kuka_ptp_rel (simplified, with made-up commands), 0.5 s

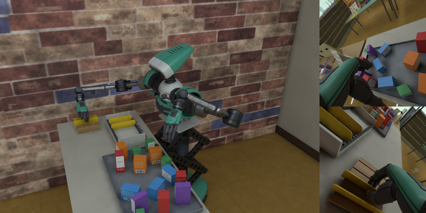R joints 68 53 -47 59 102 -92 -83, 553 -377 872, 0 -1 -100, 11 99 -1, 11, tips 15 34 125, 23 60 125, 6 60 126, -10 40 66, -22 39 59. L joints 109 117 -60 144 87 -96 53, 299 402 1086, -1 1 -100, -87 -50 0, 96, tips 15 12 123, 21 -106 124, 4 -106 125, -13 -107 122, -28 -104 102. Torso joints 215. Base. Camera 1004 1550 1914, -44 -78 -44, -87 49 0

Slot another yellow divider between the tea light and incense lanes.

R: PTP_REL {A1 0.02, A2 -0.03, A3 -0.01, A4 -0.08, A5 -0.01, A6 -0.02, A7 -0.04}
R: GRIP(0.0)
R: SET_thumb({thumb_x 0.1, thumb_y 3.0, thumb_z 0.2})
R: SET_index({index_x 0.1, index_y -7.2, index_z 0.3})
R: SET_middle({middle_x 0.1, middle_y -4.0, middle_z 0.1})
L: PTP_REL {A1 -0.02, A2 -0.05, A3 0.02, A4 0.00, A5 -0.01, A6 -0.03, A7 0.04}
